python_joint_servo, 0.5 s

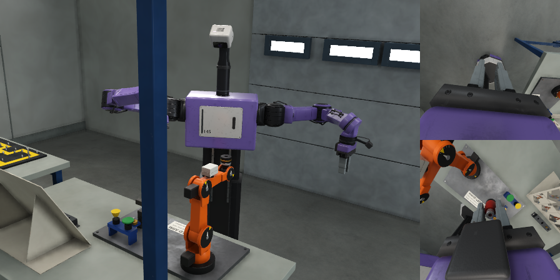R joints 112 56 89 105 -44 -110 62, 516 -215 433, 23 10 -97, 40 -92 0, 27. L joints 96 128 91 123 -50 -119 -90, 247 550 290, 0 0 -100, 82 -57 1, 26. Torso joints 821. Base. Camera 1896 97 925, -95 -8 -31, -9 100 3
right.servo_j([1.959, 0.978, 1.559, 1.837, -0.772, -1.922, 1.088])
right.gripper.move(0.027)
left.servo_j([1.672, 2.229, 1.584, 2.145, -0.867, -2.069, -1.566])
left.gripper.move(0.026)
torso.move(0.821)
base.move(0.000, 0.000, 0.000)

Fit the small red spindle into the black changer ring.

right.servo_j([1.986, 0.630, 1.645, 1.667, -0.652, -1.951, 1.012])
right.gripper.move(0.000)
left.servo_j([1.671, 2.229, 1.585, 2.144, -0.866, -2.070, -1.566])
